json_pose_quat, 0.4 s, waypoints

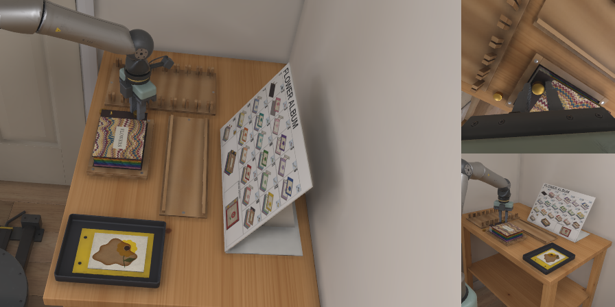R 525 266 62, 0 0 -100, 61 -79 0, 25. Camera 633 -842 1093, 10 69 -72, 99 -1 13
{"arm": {"position": [0.525, 0.266, 0.062], "rotation": [0.001, -0.947, -0.321, 0.000], "gripper": 0.025}}

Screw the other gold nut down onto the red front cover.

{"arm": {"position": [0.524, 0.267, 0.067], "rotation": [0.001, -0.944, -0.329, 0.000], "gripper": 0.031}}
